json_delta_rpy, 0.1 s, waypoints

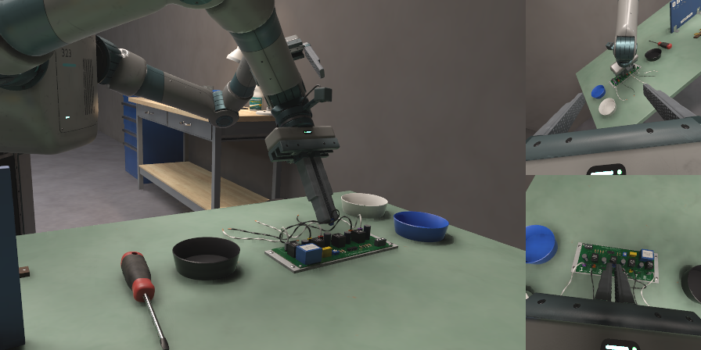R 669 -239 51, 33 -49 -81, -83 -56 0, 7. L 603 87 278, 29 -84 -47, -94 -15 -31, 128. Camera 579 -981 286, -3 97 -22, 100 4 4

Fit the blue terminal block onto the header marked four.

{"right": {"position": {"x": -0.3, "y": -0.2, "z": -16.3}, "rotation": {"roll": 0.2, "pitch": 0.3, "yaw": -0.3}, "grip": 0.00}, "left": {"position": {"x": 0.1, "y": -0.6, "z": 0.0}, "rotation": {"roll": 0.0, "pitch": -0.1, "yaw": 0.0}}}
